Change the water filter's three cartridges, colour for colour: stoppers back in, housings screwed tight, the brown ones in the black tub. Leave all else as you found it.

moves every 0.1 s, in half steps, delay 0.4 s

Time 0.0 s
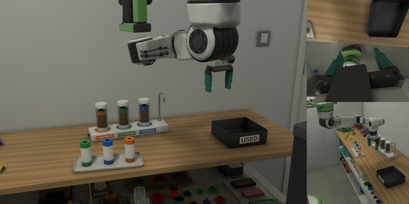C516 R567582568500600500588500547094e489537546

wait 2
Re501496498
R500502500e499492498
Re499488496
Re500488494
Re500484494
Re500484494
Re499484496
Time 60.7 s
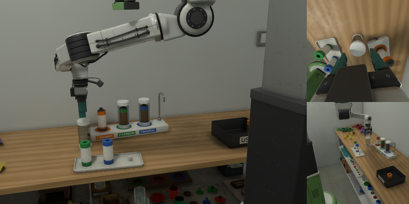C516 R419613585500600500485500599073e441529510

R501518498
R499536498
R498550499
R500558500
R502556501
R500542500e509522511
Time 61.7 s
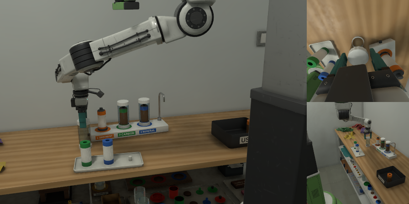C516 R418626585500600500485500599073e444538512

hold
hold
R501500498500500500460
R501500498500500500460
R500500500500500500460
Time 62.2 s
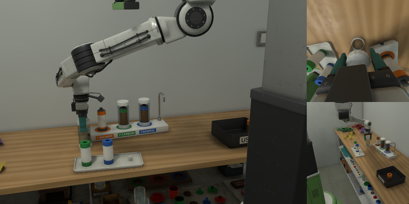C516 R418630585500600500485500599073e445539514

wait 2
R500498500500500500460
R500498500500500500460
R500498500500500500490
R500492500500496500490
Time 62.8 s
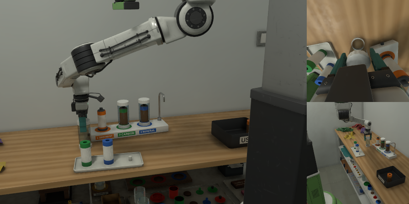C516 R418630585500600500485500599068e445539514

R500482500500490500490
R500460500500478500500
R502434501500464500500
R503410503500456500500e485452481
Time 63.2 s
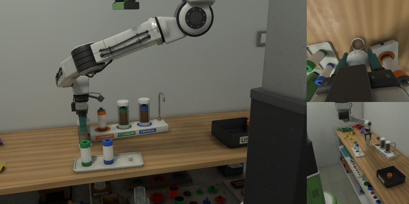C516 R418630585500600500485500599058e445539514

R504396507500452500500e484442485
R508392515500450500500e486440492
R510392522500450500500e489446503
R517402534501450498500e492454519
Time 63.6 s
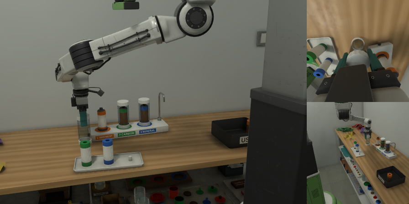C516 R418622585500600500469500595058e443535511

R523416549501452498500e497470530
R533440564500452500500e502492549
R539468578500450500500
R542490583500450500500
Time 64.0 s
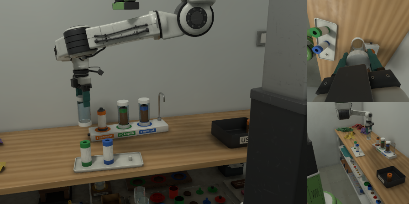C516 R420600588499600500437500578058e440523510

R540500583500454500500
R535502566500462500500
R524502545500474500500
R512500524500484500500
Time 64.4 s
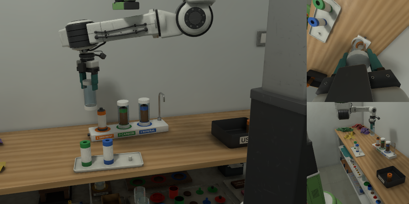C516 R425587599500600500416500554058e440520520

hold
hold
hold
hold
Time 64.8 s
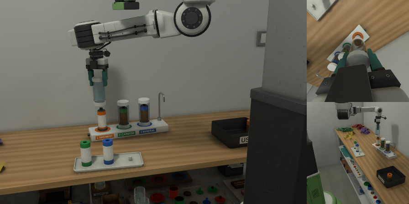C516 R433587614500600500403500526058e443521534

hold
R500512500
R500530500
R500558500e507524506
R500580500
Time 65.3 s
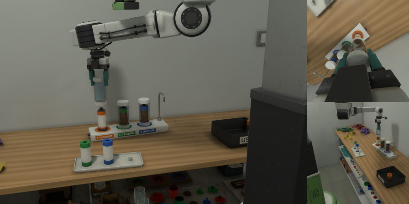C516 R434587616500600500402500521058e444521535

R502596501
R502598499
R500578500501500502500
R500554500e510524507
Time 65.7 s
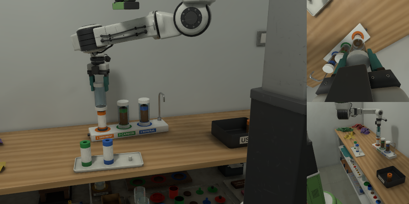C516 R434596616501600500402501521058e445524535

R500532500e506512508
R501520498500504500500e503508503
R500508500500522500500e501504502
R500504500500546500500e500496500
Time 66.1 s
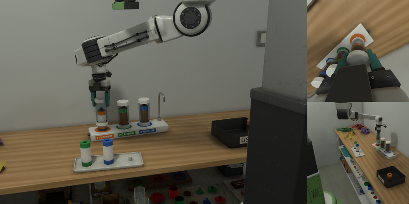C516 R434614616500600500402500521058e448535537

R500504500500576500500
R500504500500600500500
R500504500500612500500
R500504500500614500500e499494502
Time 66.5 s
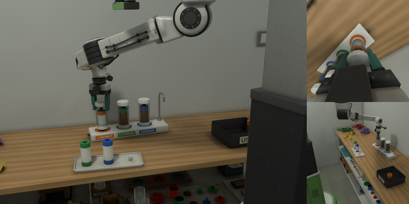C516 R434618616500600500404500528058e449537538

R500504500500614500500
R500504500500614500500
R500504500500614500500e499496502
R500504500500614500500
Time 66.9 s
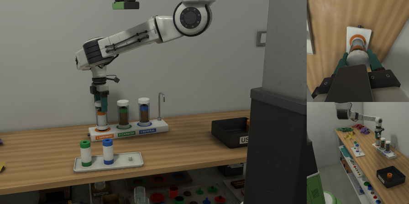C516 R434618616500600500450500587058e449536538

R500504500500614500500
R501504498500612500500e499498504
R501502498500612500500
R501502498500614500500e498494499
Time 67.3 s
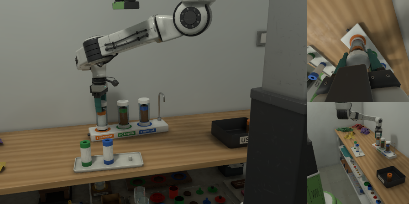C516 R434618616500600500530500595058e449535539

R501502498500614500500
R501502498500614500500
R501502498500614500500e499496502
R501500498500614500500
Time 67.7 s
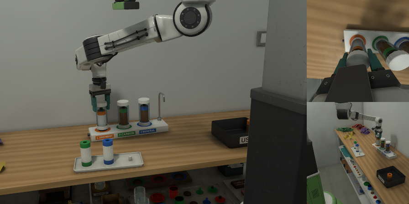C516 R434618616500600500590500543058e449534539

R498500499500614500500
R498500499500612500500e499496502
R498500499500612500500
R498500499500612500500
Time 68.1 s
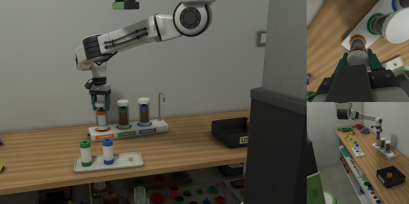C516 R434618616500600500593500462058e449533540

R498498499500612500500e498494499
R498498499500604500500
R498498499500566500500
R498498499500526500500
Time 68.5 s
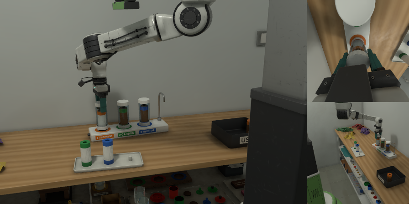C516 R434618616500600500535500406058e448533540

hold
hold
R498498499500498500510
R498498499500498500509
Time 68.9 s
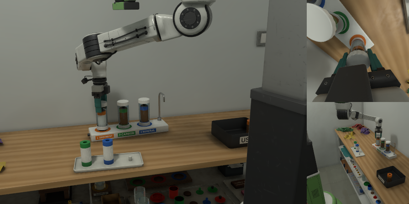C516 R434618616500600500475500403058e448532540

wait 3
R500498500
R502498501500492500500
R502498501500454500500
R500500500500414500500e500498500
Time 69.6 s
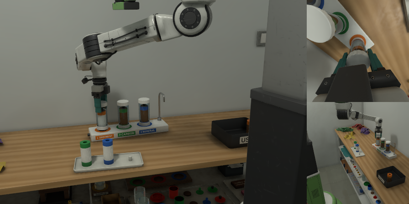C516 R434619616500600500475500403064e448532540

R500500500500394500500
R500498500500388500500
R501500498500388500500e501502498
R500498500500388500500
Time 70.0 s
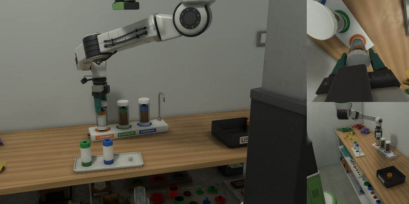C516 R434618616500600500481500402067e448533540

R500498500500390500500
R502500501500390500500e500500500
R500500500500388500500
R500498500500388500500
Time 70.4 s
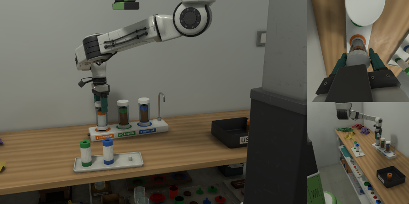C516 R434618616500600500555500417067e448533540

R501500498500388500500e501502498
R502500499500390500500
R500500500500390500500
R500500500500388500500e500504500
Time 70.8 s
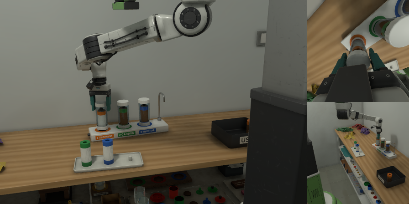C516 R434618616500600500599500483067e448533540

R500498500500388500500
R500498500500388500500
R501500498500388500500e501502498
R500500500500390500500
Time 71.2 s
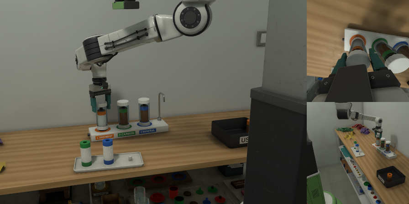C516 R434618616500600500573500568067e449534539

R500498500500390500500
R500500500500388500500e501502496
R500498500500388500500
R502498501500396500500
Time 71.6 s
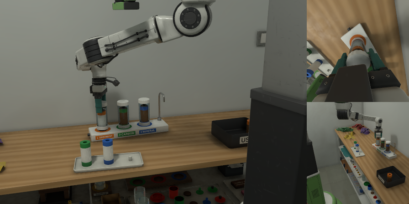C516 R434618616500600500499500600067e449535539

R502500501500434500500
hold
hold
hold
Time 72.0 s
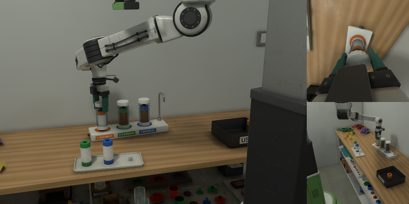C516 R434618616500600500426500568067e449536539

R500498500500500500460
R500498500500500500460
R500500500500500500460
hold
R501500498500500500460
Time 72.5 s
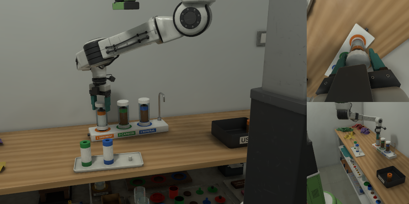C516 R434618616500600500410500544067e449537539

R500498500502500501460
R500498500502500501490
R500498500500500500490
R500498500500524500490
R500498500500566500500e498490501
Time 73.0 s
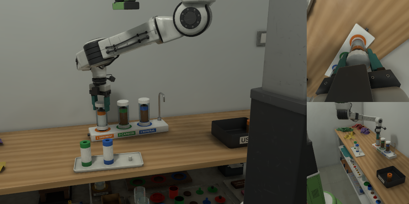C516 R434618616500600500410500544059e449537539

R500498500500596500500
R500498500500606500500
R500498500500606500500e499494502
R500498500500606500500
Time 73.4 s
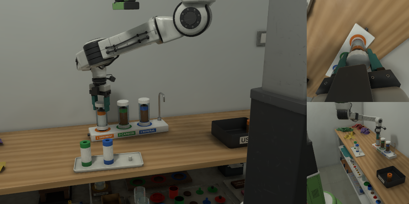C516 R434618616500600500413500549058e449537538

R500498500500608500500e498490499
R500498500500608500500
R500498500500608500500
R500498500500608500500e499492498
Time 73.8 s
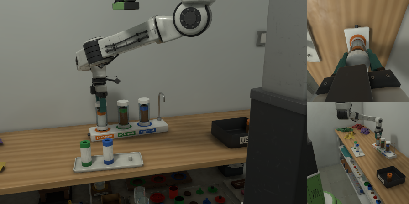C516 R434619616500600500469500595058e449536539

R500498500500608500500
R500498500500608500500
R500498500500606500500e499492498
R500498500500606500500
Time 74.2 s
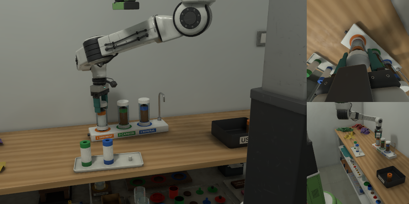C516 R434619616500600500546500589058e449535539

R500498500500608500500
R500498500501608498500e500496500
R500498500501608498500
R500498500500608500500
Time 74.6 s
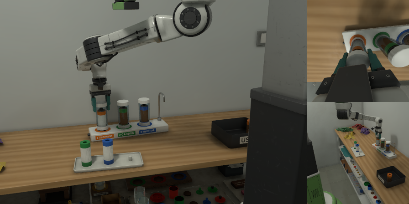C516 R434619616500600500595500530058e449534539

R500498500500608500500e498494499
R500498500500606500500
R500498500500606500500
R500498500500608500500e499496502
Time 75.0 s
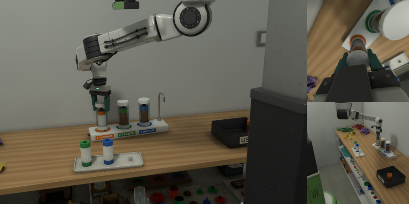C516 R434619616500600500593500462058e449533540

R500498500500608500500
R500498500500608500500
R500498500500584500500
R500498500500542500500
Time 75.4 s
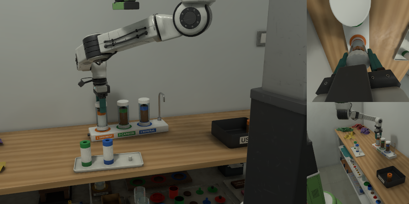C516 R434619616500600500538500408058e448533540

hold
hold
R500498500500500500510
R500498500500500500509
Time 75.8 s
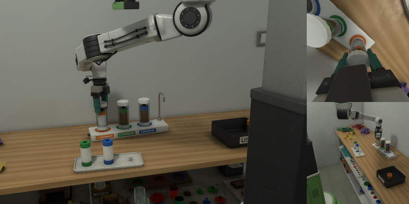C516 R434619616500600500458500409058e448533540

hold
hold
R501500498500492500500e498492501
R501500498500454500500e498496506
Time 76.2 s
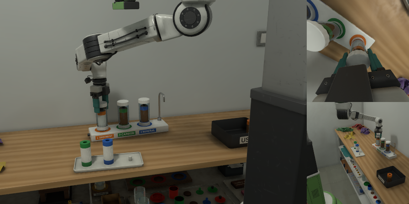C516 R434619616500600500453500412058e448533540

R500500500500414500500
R500500500500394500500
R501500498500390500500e499502502
R500498500500388500500
